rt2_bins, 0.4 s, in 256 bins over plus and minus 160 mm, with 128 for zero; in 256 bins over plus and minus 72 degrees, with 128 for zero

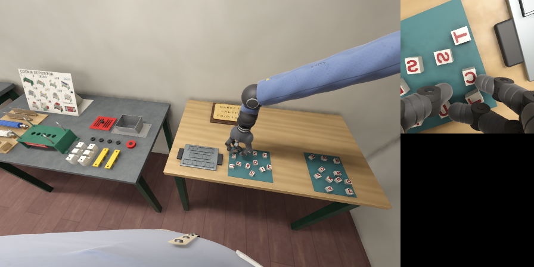R 654 7 65, 0 0 -100, 23 97 0, 12, tips 0 -30 177, 15 19 178, -15 -11 160. Base. Camera 130 22 795, 60 22 -77, 34 -94 0

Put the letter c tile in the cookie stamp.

0 130 134 106 128 128 125 235 128 128 128 128 128 128 128 128 128 128 128 128
